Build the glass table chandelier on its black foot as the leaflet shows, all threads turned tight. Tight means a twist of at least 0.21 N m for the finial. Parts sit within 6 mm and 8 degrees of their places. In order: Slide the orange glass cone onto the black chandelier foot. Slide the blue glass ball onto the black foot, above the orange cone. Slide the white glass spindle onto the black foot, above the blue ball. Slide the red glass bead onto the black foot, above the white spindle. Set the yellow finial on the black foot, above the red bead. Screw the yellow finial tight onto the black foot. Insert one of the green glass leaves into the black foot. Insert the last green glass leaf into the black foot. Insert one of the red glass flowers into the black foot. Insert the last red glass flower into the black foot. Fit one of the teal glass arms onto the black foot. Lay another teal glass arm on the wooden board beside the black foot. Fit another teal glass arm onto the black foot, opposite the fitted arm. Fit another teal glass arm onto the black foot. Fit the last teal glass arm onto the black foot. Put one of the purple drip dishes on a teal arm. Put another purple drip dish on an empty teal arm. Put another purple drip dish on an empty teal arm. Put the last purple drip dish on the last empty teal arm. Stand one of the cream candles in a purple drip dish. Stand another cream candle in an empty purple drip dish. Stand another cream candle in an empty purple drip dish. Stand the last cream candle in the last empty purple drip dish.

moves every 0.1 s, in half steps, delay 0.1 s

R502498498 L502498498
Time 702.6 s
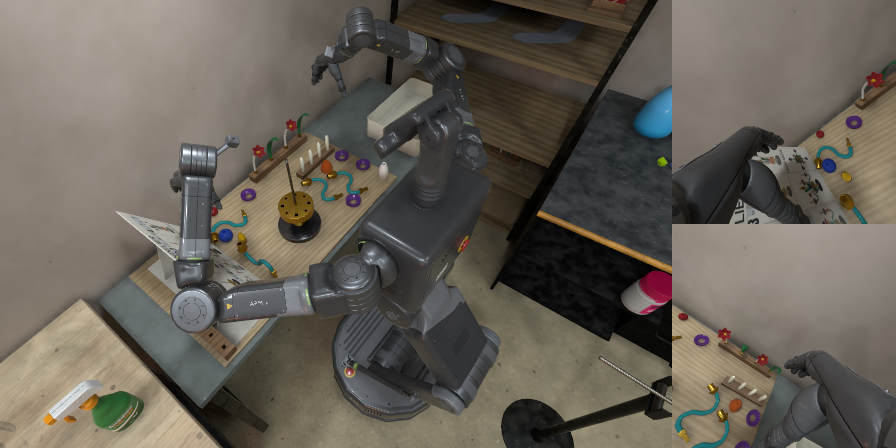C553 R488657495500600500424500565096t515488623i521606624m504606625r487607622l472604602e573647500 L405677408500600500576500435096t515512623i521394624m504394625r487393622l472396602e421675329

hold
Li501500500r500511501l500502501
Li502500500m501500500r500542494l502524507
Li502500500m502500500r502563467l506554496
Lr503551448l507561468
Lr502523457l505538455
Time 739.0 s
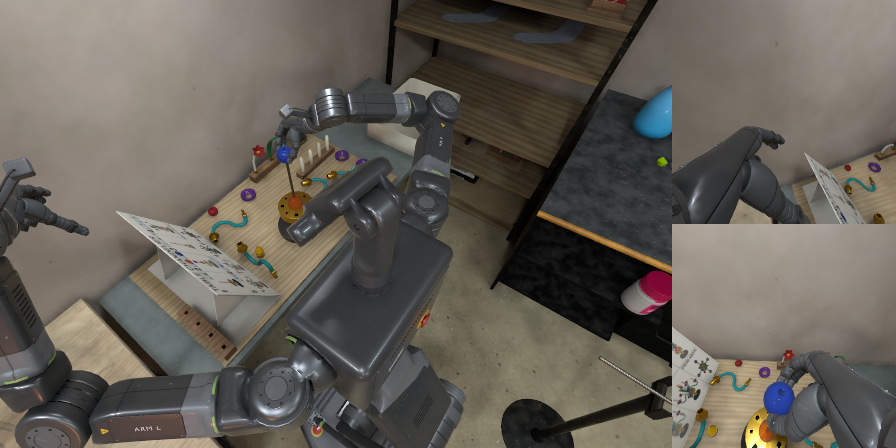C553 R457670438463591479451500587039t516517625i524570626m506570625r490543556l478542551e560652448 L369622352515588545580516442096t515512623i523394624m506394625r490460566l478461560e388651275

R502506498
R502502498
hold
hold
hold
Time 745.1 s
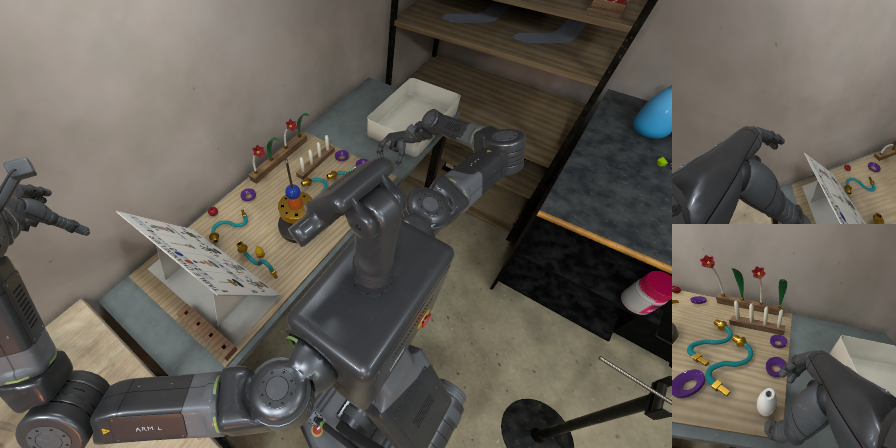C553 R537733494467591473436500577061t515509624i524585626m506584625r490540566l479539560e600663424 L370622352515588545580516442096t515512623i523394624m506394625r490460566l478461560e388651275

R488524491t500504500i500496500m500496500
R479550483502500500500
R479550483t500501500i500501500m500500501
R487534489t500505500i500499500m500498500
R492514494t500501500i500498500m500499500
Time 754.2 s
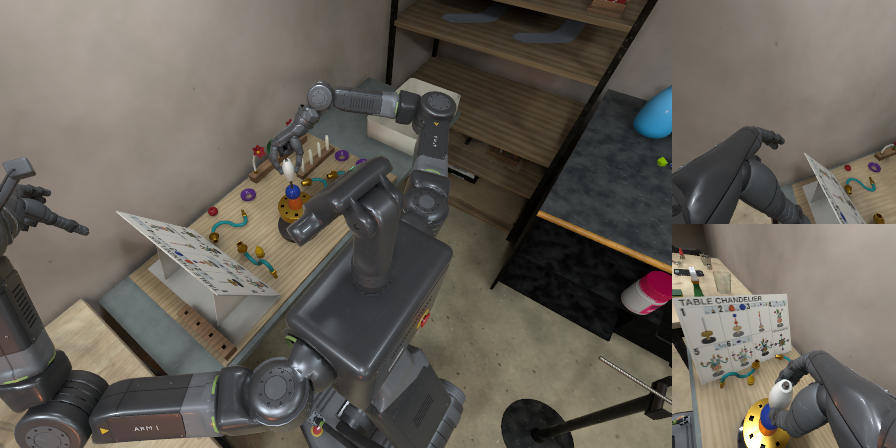C553 R457688438499592461400499500027t515524625i524566626m506566626r490543556l478542551e558653449 L369623352515588545580516442096t515512623i523394624m506394625r490460566l478461560e388651275

R502526498
R502508498
Rt502516496m499492496
hold
hold
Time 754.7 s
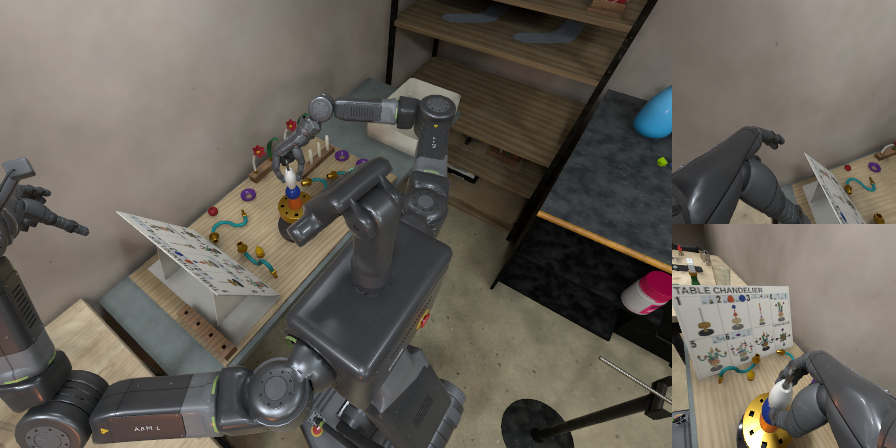C553 R457693438499592461400499500027t516524625i524566626m506566625r490543556l478542551e559654449 L369622352515588545580516442096t515512623i523394624m506394625r490460566l478461560e388651275

Rt501508499i499496499m500496499
R502496500t500499500i500499500m501500501
R502494500i500501500m501501500
R502492500t500499500i500501500m500501500
R502478506t500498500i500502500m500502500
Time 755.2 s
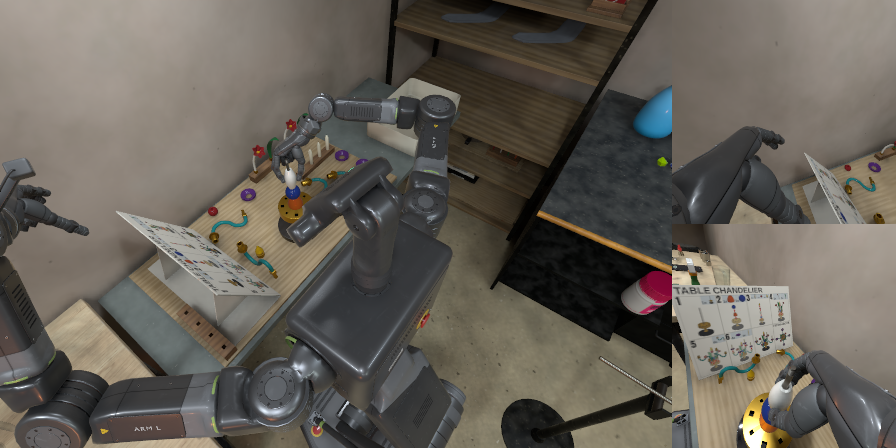C553 R457693438499592461400499500031t515522625i525567626m507568626r490543556l478542551e559654449 L369623352515588545580516442096t515512623i523394624m506394625r490460566l478461560e388651275

R501466512t500497500i500502500m500502500
R499458520t500493499i499510499m500508499r500499504l500499502
R495460526t500491499i499512499m500511499l500498505
R478476541t500494500i499509500m500508500r500498507l500499504
R461498554m500504500
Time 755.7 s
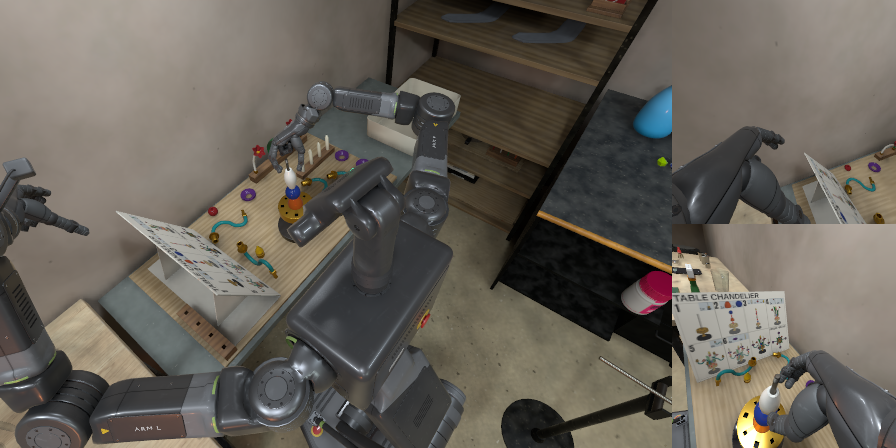C553 R455684445499592461400499500051t515514624i524580625m506579625r490541560l478540555e555653449 L369622352515588545580516442096t515512623i523394624m506394625r490460566l478461560e388651275

R445516557r500500503l500500502e435498509
R433526555t500501500r500500502
R418532538r500500502
R409538519502504498500l500500502
R404540501504516492500r500500502
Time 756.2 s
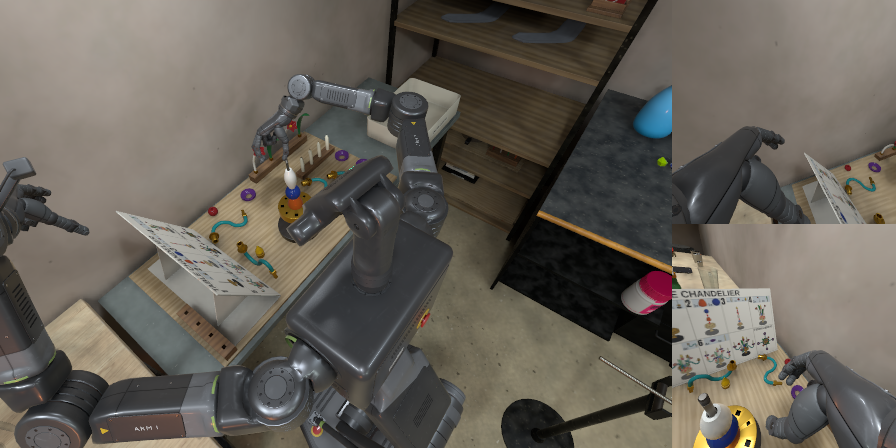C553 R436692456500592460400500500052t515514624i523580626m506580625r490541565l478540558e533654451 L369623352515588544580516442096t515512623i523394624m506394625r490460566l478461560e388651275

R402540493507532484500l501499502e408488489
R401540485509552476500e411474481
R401538479511568475500e413462474
R403540475511578481500e412460467
R407540475511582489500
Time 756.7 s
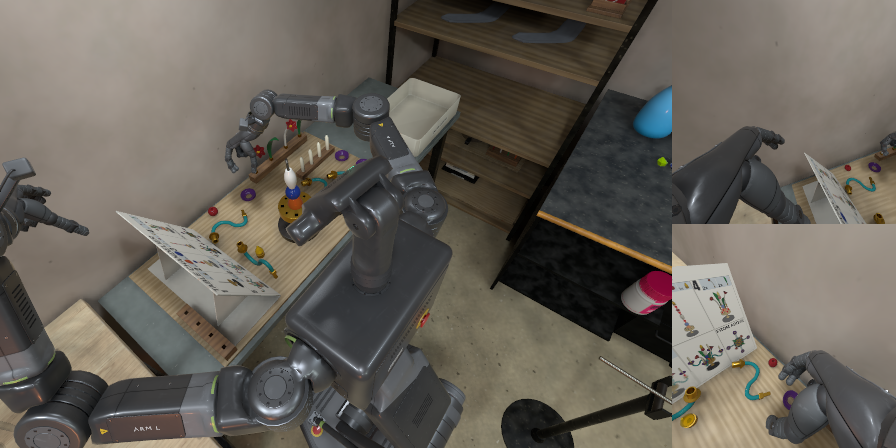C553 R411703453500594466413517546051t515514624i523580626m506580625r490541566l479539560e510648446 L369623352515588544580516442096t515512623i523394624m506394625r490460566l478461560e388651275

R407544477510582499500
R413554478510582507500
R421564482509582512500
R430574488511580519500
R446588499511578523500
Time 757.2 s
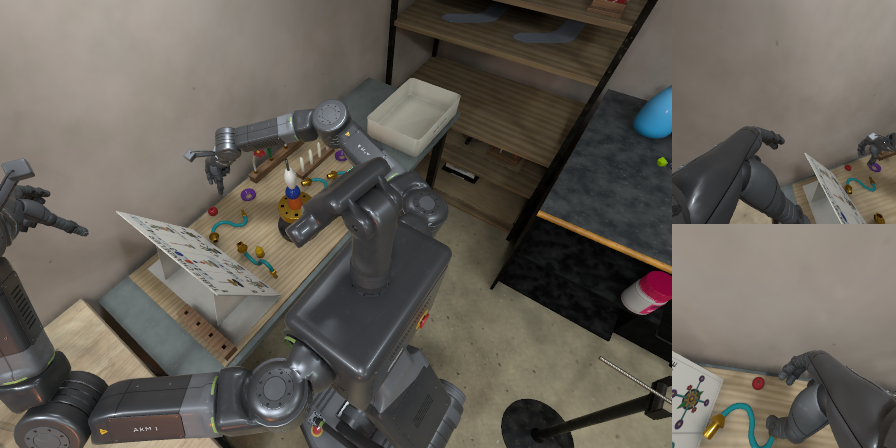C553 R388718449476595481464509593051t515514624i523580626m506580625r490541566l479539560e486649432 L369623352515588545580516442096t515512623i523394624m506394625r490460566l478461560e388651275

R464594506513572527500
R489592515509550522500e462584460
R505578518505528514500e489580479
R511546517504512506500
R508518506
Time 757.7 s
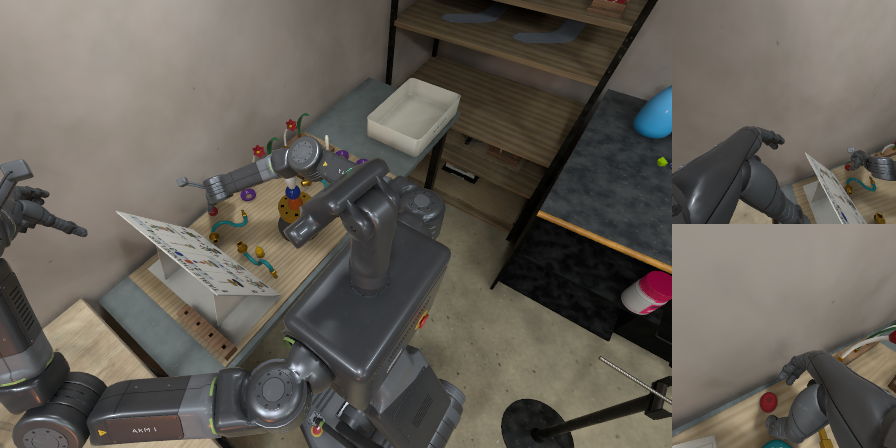C553 R382737452459591499500500600051t515514624i523580626m506580625r490541566l479539560e477666423 L369623351515588545580516442096t515512623i523394624m506394625r490460566l478461560e388650275

hold
R504500502
hold
hold
hold
R492526504498500502500
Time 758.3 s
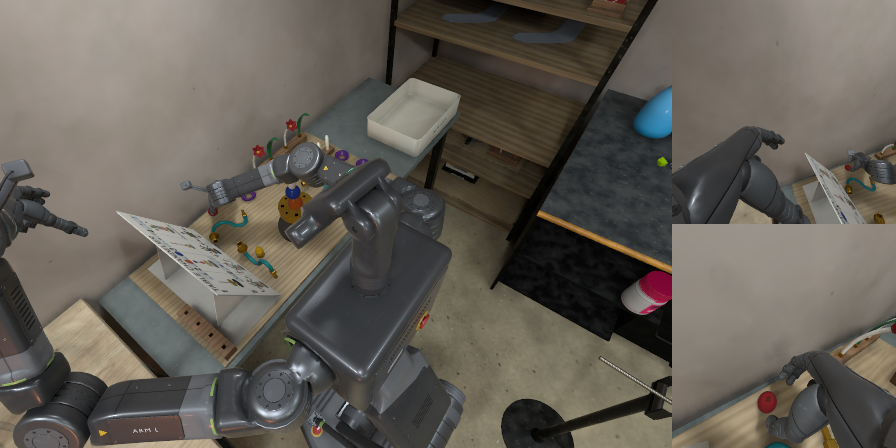C553 R383739453458591501500499600051t515514624i523580626m506580625r490541566l479539560e477667422 L369623352515588545580516442096t515512623i523394624m506394625r490460566l478461560e388650275

R480552507
R478552501
R484532497
R494514496
hold
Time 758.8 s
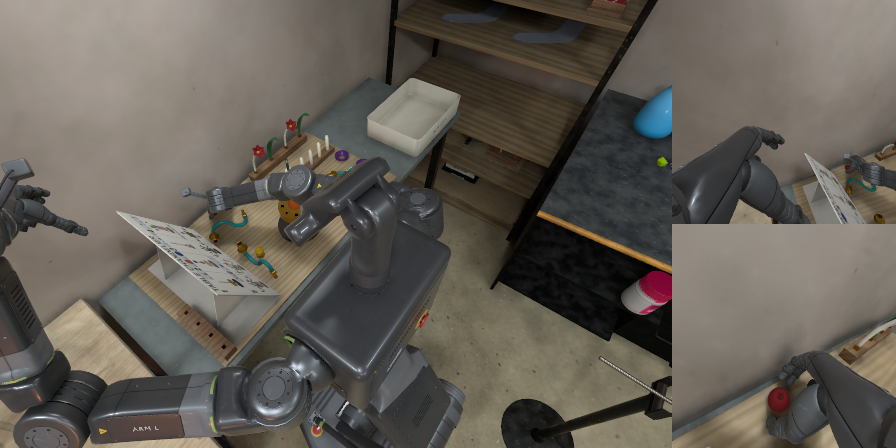C553 R378749454458591500501500600051t515514624i523580626m506580625r490541566l479539560e471678411 L369623352515588545580516442096t515512623i523394624m506394625r490460566l478461560e388650275

hold
hold
hold
Rt500505500i500494499m500495500
hold
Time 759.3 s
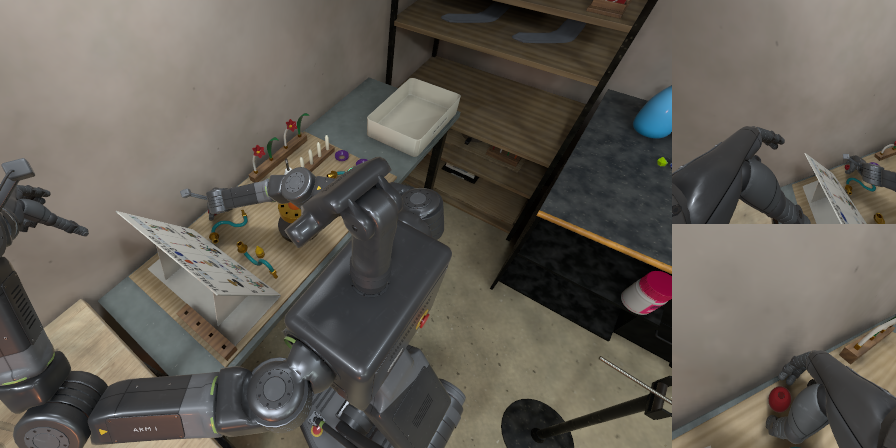C553 R378749454458591500501500600047t515516624i523577625m507579625r490541566l479539560e471678411 L369623352515588545580516442096t515512623i523394624m506394625r490460566l478461560e388650275

Rt500505500i500495500
Rt500504500i500496500m500495500
Rt500504500i500496500
Rt499504500i500495500m499495500
Rt499504500i500495500m499495500
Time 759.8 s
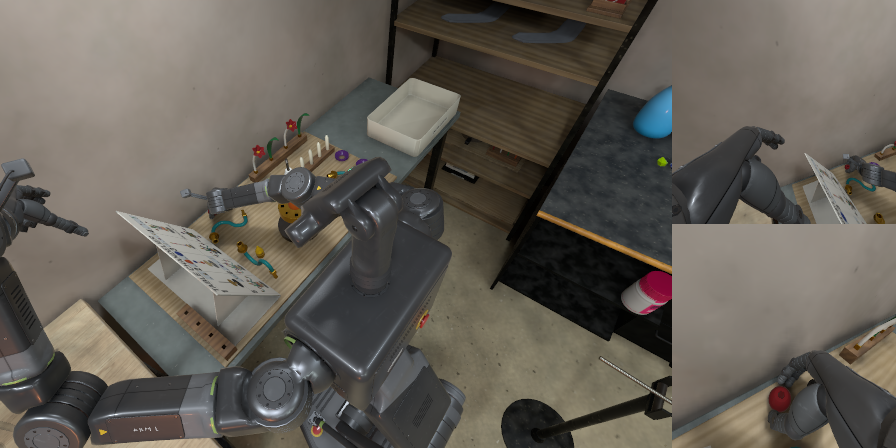C553 R378749454458591500501500600037t515521625i523571625m507576625r490541566l479539560e471678411 L369623352515588545580516442096t515512623i523394624m506394625r490460566l478461560e388650275

Rt500504500i500495500m499495500
Rt500505500i500495500m500495500
Rt501500500i501500500m500494500
Rt500499500
Rm500494500
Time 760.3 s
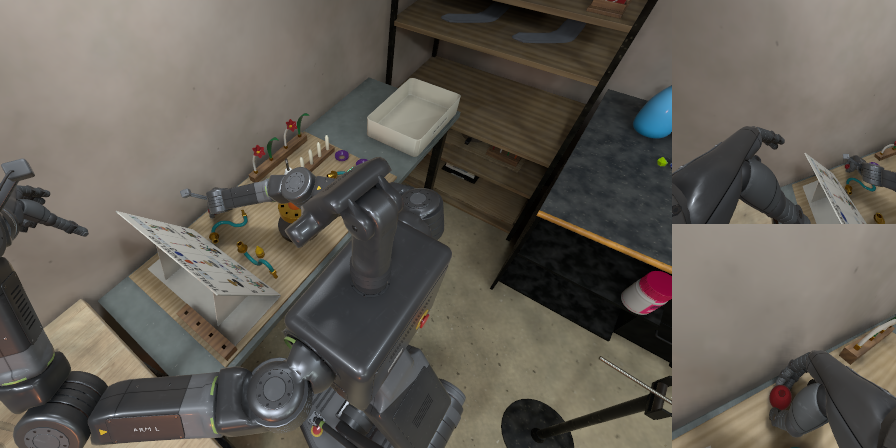C553 R378749454458591500501500600032t515523625i524568625m507571626r490541566l479539560e471678411 L369623352515588545580516442096t515512623i523394624m506394625r490460566l478461560e388651275

Ri499500500m499494500
Rm499493499
Rm499493499
Rm500493499
Rt500502499m500498499
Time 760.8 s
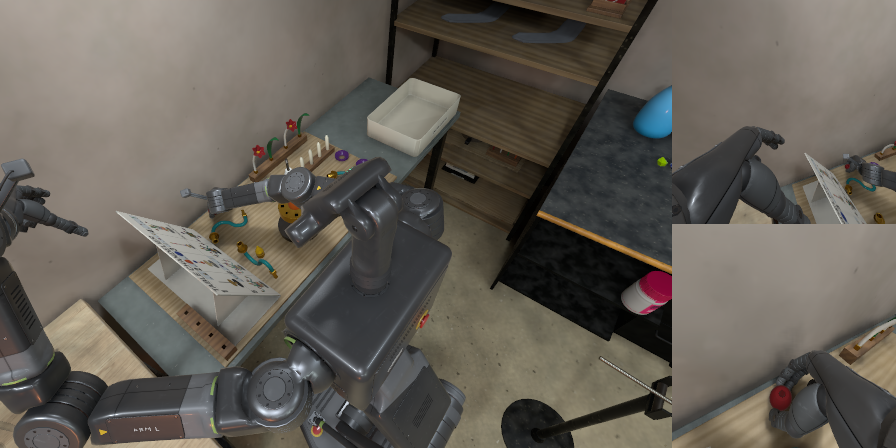C553 R378749454458591500501500600030t515522625i523568626m506567626r490541566l479539560e471678411 L369623352515588545580516442096t515512623i523394624m506394625r490460566l478461560e388651275

Rt501508498i500497499m500496498r500500499l500500499
Rt501514497i500494498m499494497r500500497l500500497
Rt501515497i499493498m499492497l501500497
Rm499491497r500500497
Rr500500497l501501497
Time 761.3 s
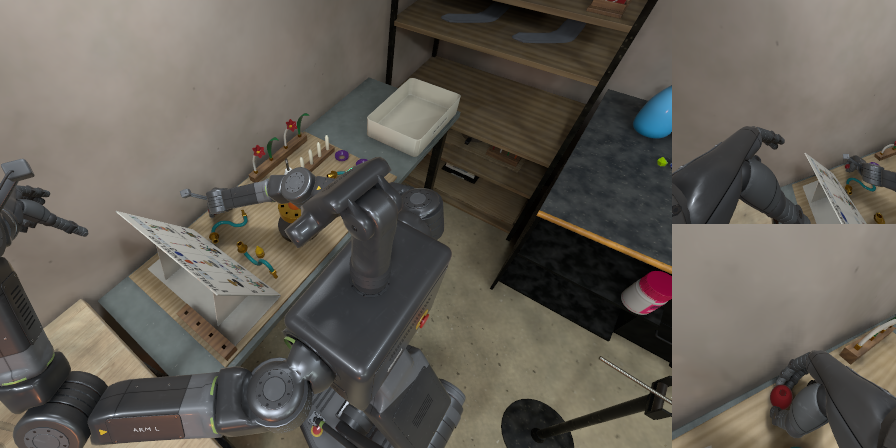C553 R378749454458591500500500600026t515526624i523566625m506567625r490541563l479539557e471678411 L369623352515588545580516442096t515512623i523394624m506394625r490460566l478461560e388650275

hold
Rr500500497l500500498
Rr499500497l500500498
R504496500
R504480500i500493499r500501497l500501498
R502464496
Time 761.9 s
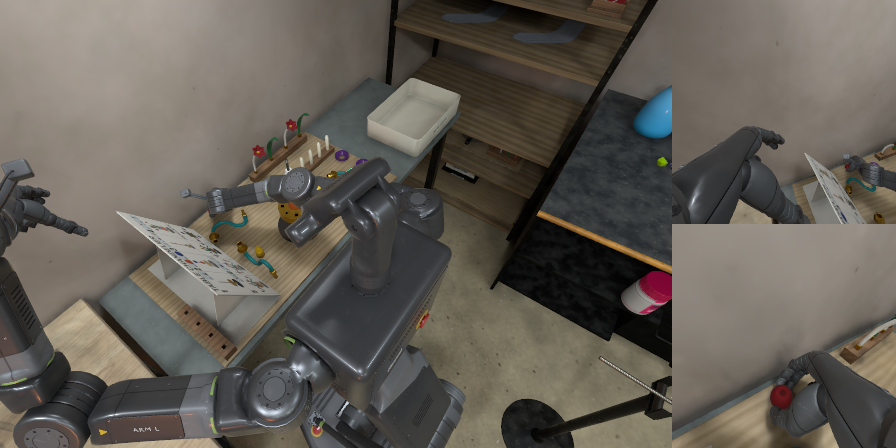C553 R378749454458591500500500600026t515526624i523566625m506566625r490540559l479540553e471677412 L369623352515588545580516442096t515512623i523394624m506394625r490460566l478461560e388651275

R495454482t500508498i500496499m500494498r500501498l500501499
R488458457r499501499l500501499
R481458437t500509498
R480458427r500501499e491490488
R497448432496500498500e503488510
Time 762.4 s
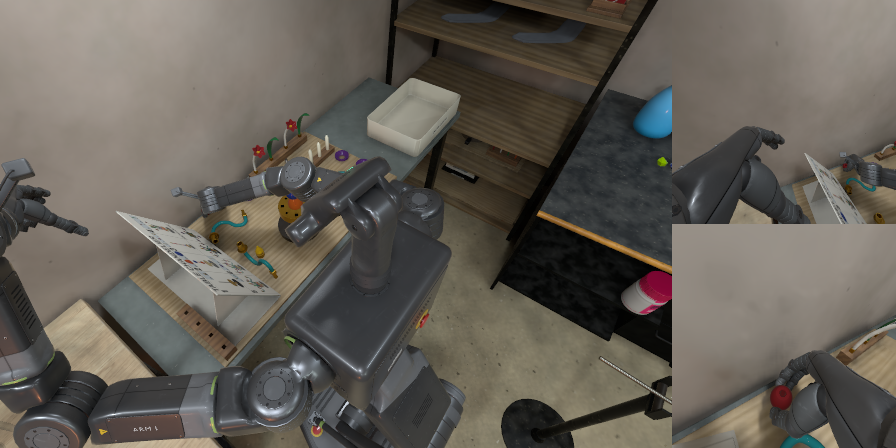C553 R375738444458591500500500600026t515525624i524566625m506566625r490542556l478541551e470671413 L369623352515588545580516442096t515512623i523394624m506394625r490460566l478461560e388650275

R521440447490498495500e520470537
R548426468480494493500t500511498i499496499r500501500
R569422481472486491500t500512497i499495499m500493498
R581420492472478497500t501514497i499494499
R586422496476472503500
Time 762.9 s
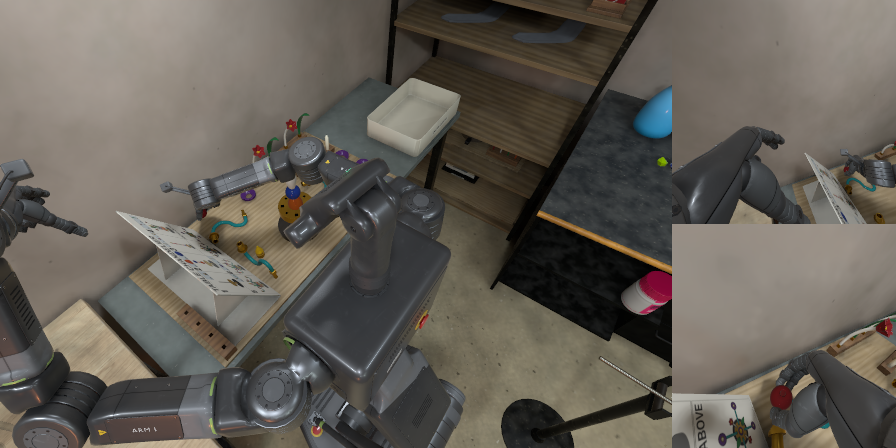C553 R386720432463591482492517598026t515525624i524566625m506566625r490543556l478541551e483660430 L369623352515588545580516442096t515512623i523394624m506394625r490460566l478461560e388650275

R590424501488466507500m500492497e608458580
R590426503499460510500t501513497i499494498
R590428501511458513500
R592428501521460513500
R590426501526468509500
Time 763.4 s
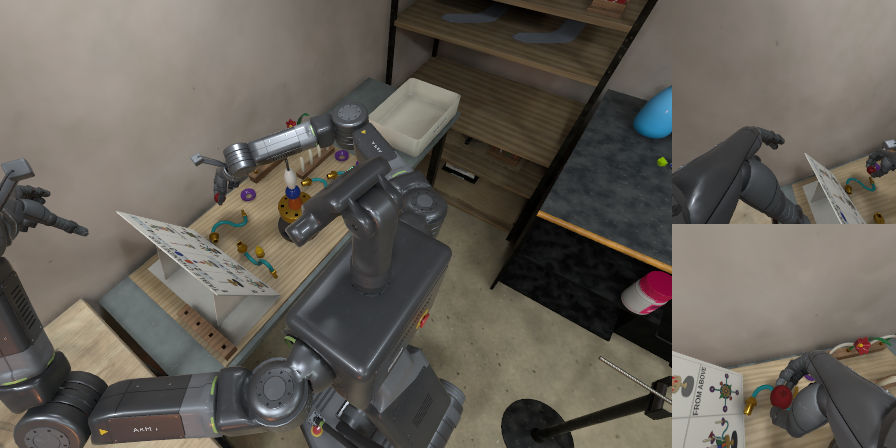C553 R406703432463589472463514592025t515526624i524566625m506566625r490543556l478541551e512651447 L369623352515588545580516442096t515512623i523394624m506394625r490460566l478461560e388651275

R590428503522478505500
R590428503512488501500
R590430505504496500500e584468506
R588430504
R590430507
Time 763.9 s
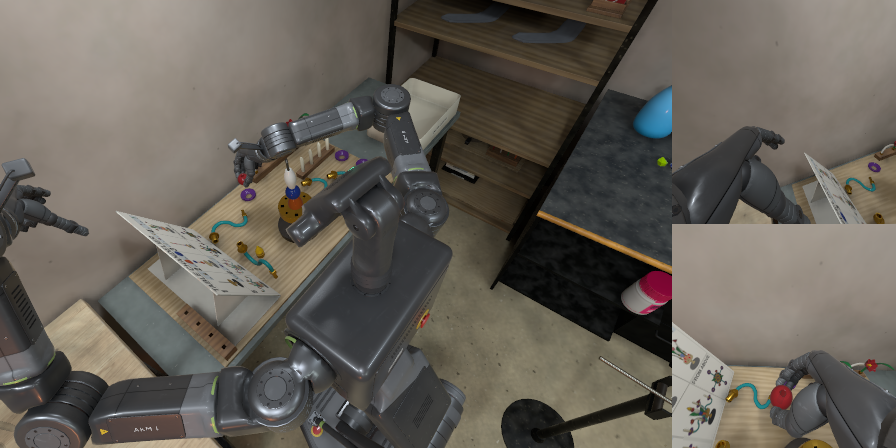C553 R431683433463590479450500587025t515526624i524566625m506566625r490543556l478541551e536644450 L369623352515588545580516442096t515512623i523394624m506394625r490460566l478461560e388651275

R590432509
R592434511
R587440514
R579450516
R557474513
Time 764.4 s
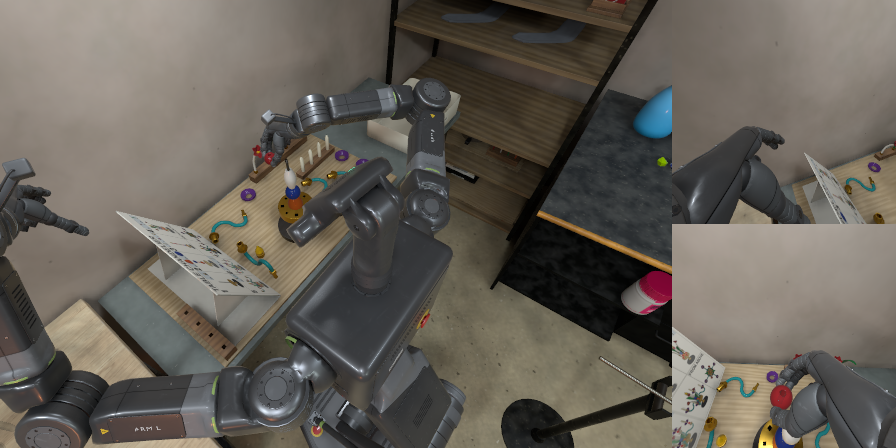C553 R451668436463590479450500587025t515526624i524566625m506566625r490543556l478541551e557643448 L369622352515588545580516442096t515512623i523394624m506394625r490460566l478461560e388651275

R536496508
R516506503t501511498i499495499m500493498
Rt501508498i499496499m500494498
hold
hold
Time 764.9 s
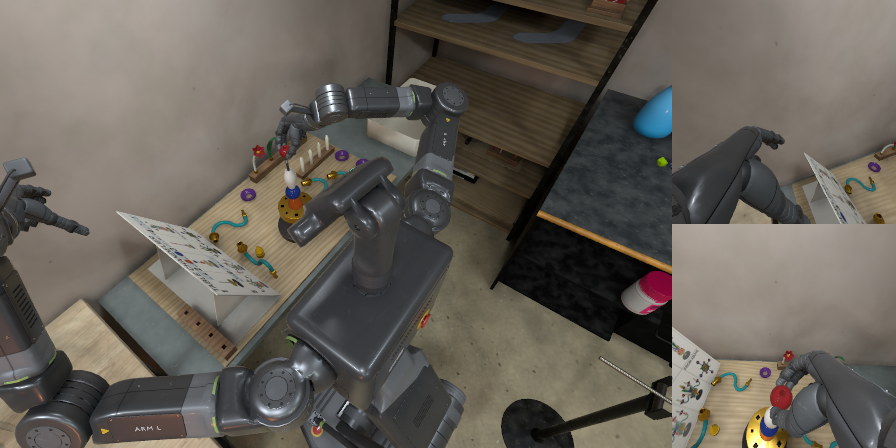C553 R458667438463590478450500587026t515525624i524566625m506566625r490543556l478541551e562645447 L369623352515588545580516442096t515512623i523394624m506394625r490460566l478461560e388651275

Rt500509498m500495498
hold
hold
R500504496
R498512494
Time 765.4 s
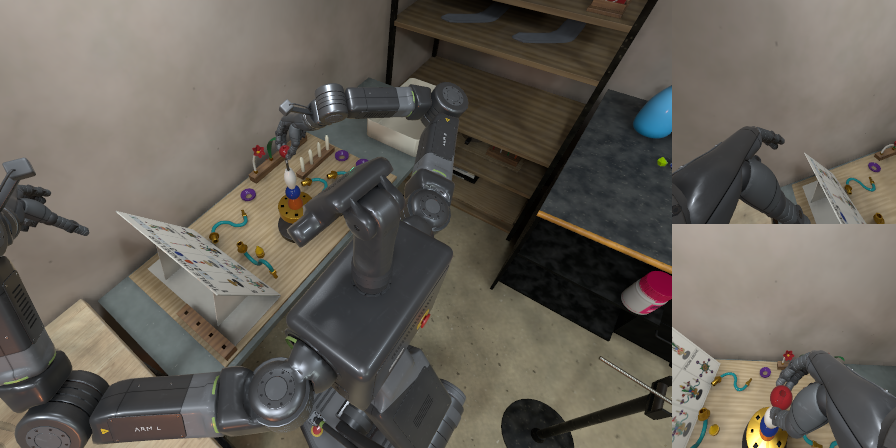C553 R457668438463590478450501587026t515525624i523566625m506566625r490543556l478541551e562645447 L369622352515588545580516442096t515512623i523394624m506394625r490460566l478461560e388651275

R498512496
R500506498
R502502498
R502502498
R502504498
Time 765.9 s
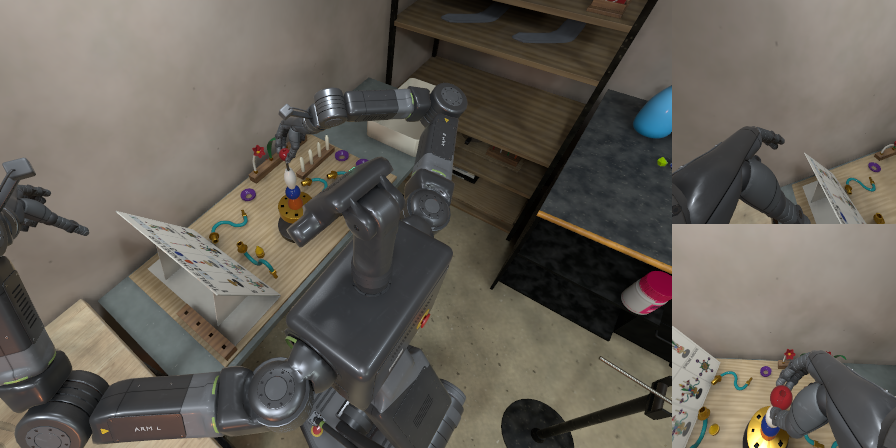C553 R457670437463590478450501587026t515525624i523566625m506566625r490543556l478541551e562645447 L369622352515588545580516442096t515512623i523394624m506394625r490460566l478461560e388651275

R500506498
R500508498
R502508498
R502508498
R502506498
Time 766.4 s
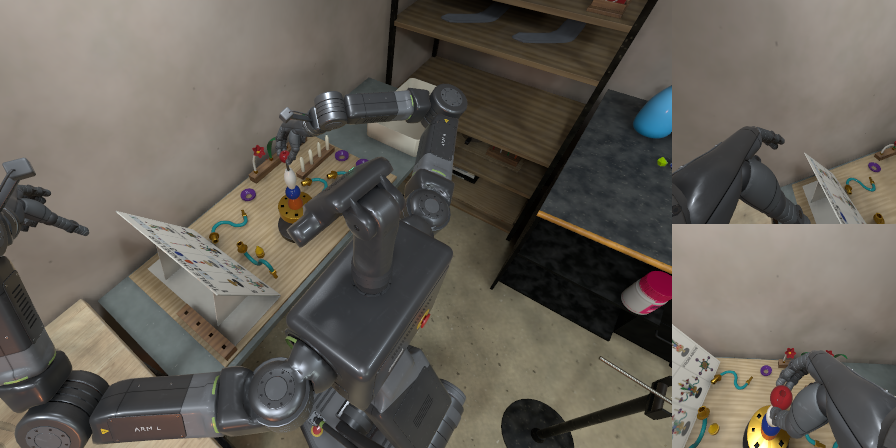C553 R457672437463590478450501587026t515525624i523566625m506566625r490543556l478541551e562646447 L369622352515588545580516442096t515512623i523394624m506394625r490460566l478461560e388651275

hold
hold
hold
R502520498
R502540498e504508498
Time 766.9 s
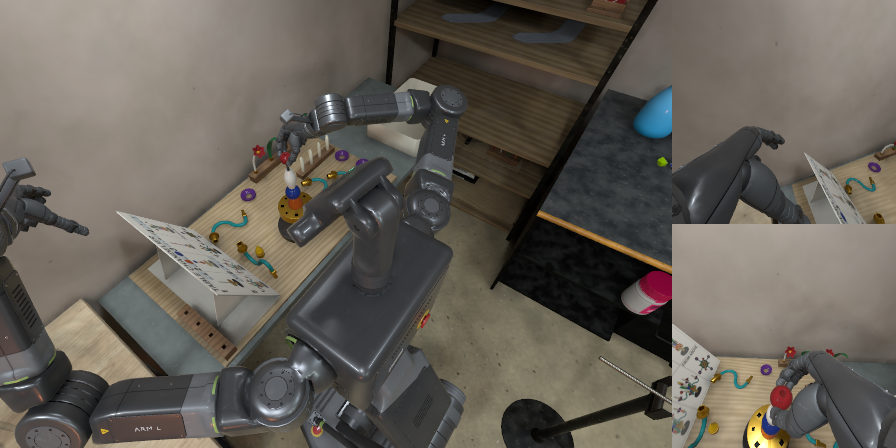C553 R457674437463590478450500587026t515525624i523566625m506566625r490543556l478541551e562647447 L369622352515588545580516442096t515512623i523394624m506394625r490460566l478461560e388651275

R502538498e504506498
R502520498502500500500e504504500
R502508498e498504500
Re502500500
hold
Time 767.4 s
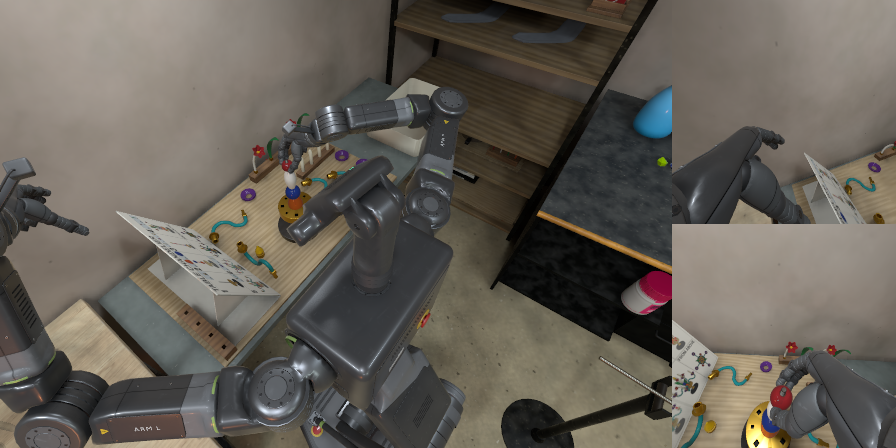C553 R457680437463591479450500587026t515525624i523566625m506566625r490543556l478541551e563648447 L369623352515588545580516442096t515512623i523394624m506394625r490460566l478461560e388651275

hold
hold
Rt500505499i500498499m500497499
R502496500t500499500i500499500m500499500
Ri500501500m500501500
R502492500t500499500i500502500m500502500
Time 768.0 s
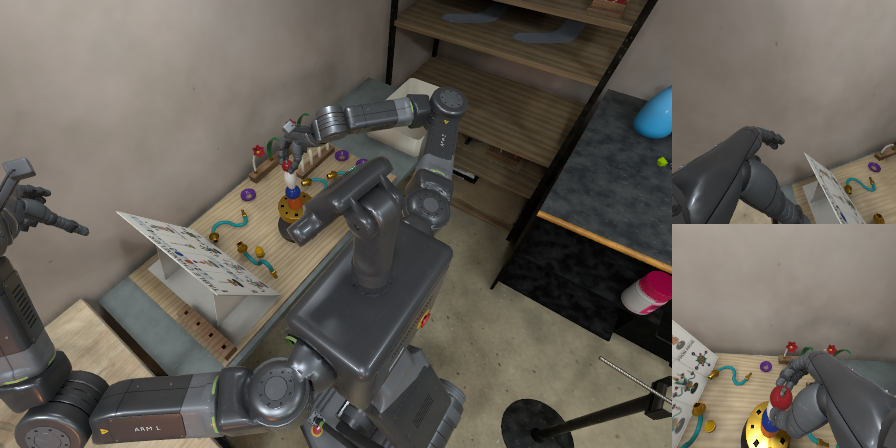C553 R457680438463591479450500587028t515523624i524566625m506567626r490543556l478541551e563648447 L369622352515588545580516442096t515512623i523394624m506394625r490460566l478461560e388650275

R508482502t500499500i500503500m500503500
R514470505500500498500t500497500i500503500m500503500
R518454509498496494500t500492500i500509500m500509500r500498503l500500502
R517446511499490486500i500509500m500509500r500497504l500499503
R509448510498478470500r500497504l501498506
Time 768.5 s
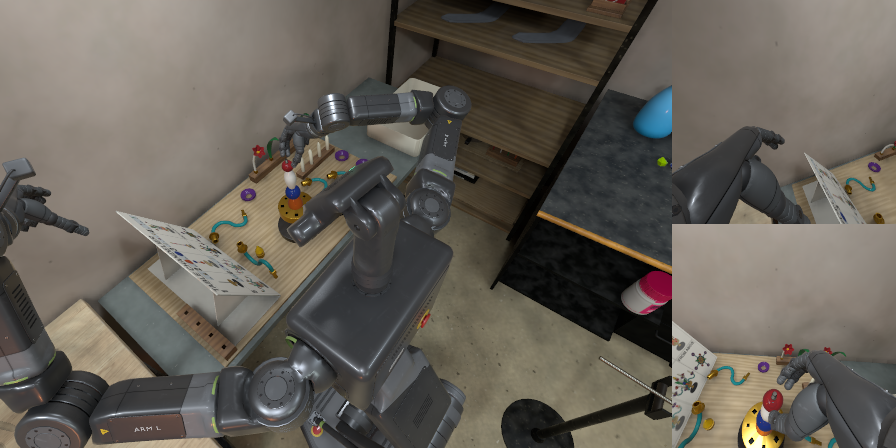C553 R461671440471593477446504584046t515516624i524576625m506577626r490541559l478541553e564646446 L369622352515588545580516442096t515512623i523394624m506394625r490460566l478461560e388651275

R502456506496468452500r500499505
R494460502499462442500r500500504l500500503
R492462500505460440500r500501503l500500502e402436501
R492464500509458442500r500500502l500500502
R496466498511462446500r500500502
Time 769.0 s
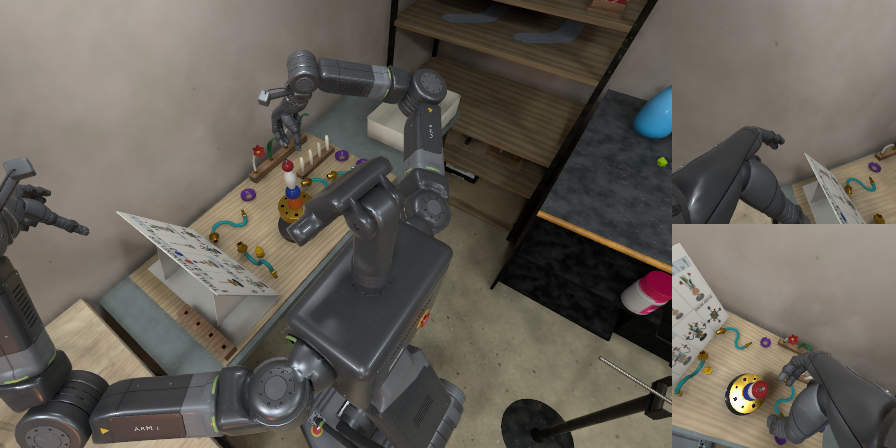C553 R461662441522595477431532566048t515515624i524578625m506578626r490540564l479539558e543632447 L369623352515588544580516442096t515512623i523394624m506394625r490460566l478461560e388651275

R500476496508476466500
R502490498505490486500
hold
hold
hold
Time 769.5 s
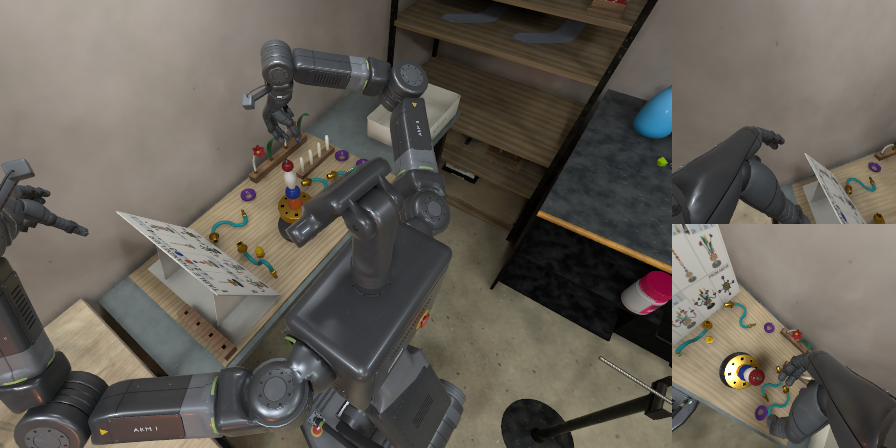C553 R462659441539591484430540559048t515515624i524578625m506578626r490540566l479539559e535628446 L369622352515588545580516442096t515512623i523394624m506394625r490460566l478461560e388651275

hold
hold
R500500498
hold
hold
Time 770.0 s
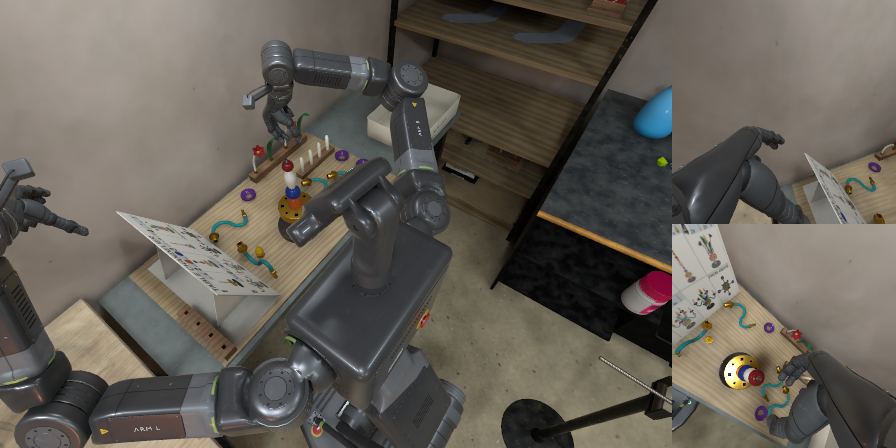C553 R462659441539591484430540559048t515515624i524578625m506578626r490540566l479539559e535629446 L369623352515588545580516442096t515512623i523394624m506394625r490460566l478461560e388651275

hold
B499499502
B498496508
B496492518
B494488528
B491484537
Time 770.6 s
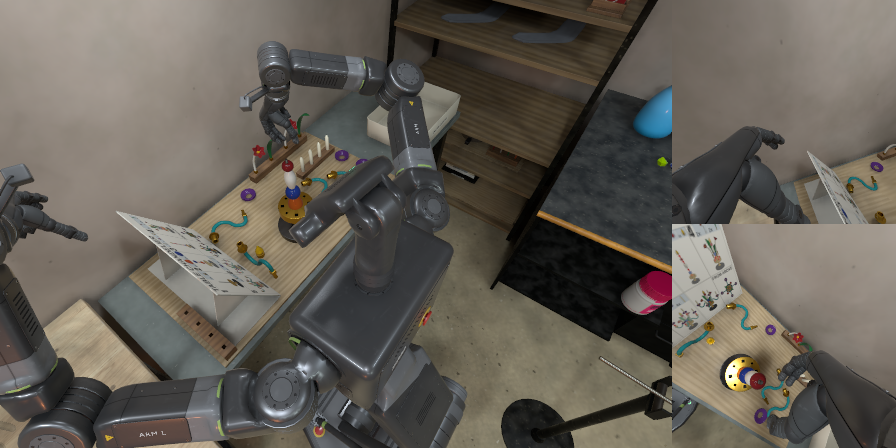C553 R458659440540591487427540555048t515515624i524578625m506578626r490540566l479539559e532629449 L371623345512588545583516447096t515512623i523394624m506394625r490460566l478461560e394651270

B489479545
B488475553
B486472561
B485470566
B484467572
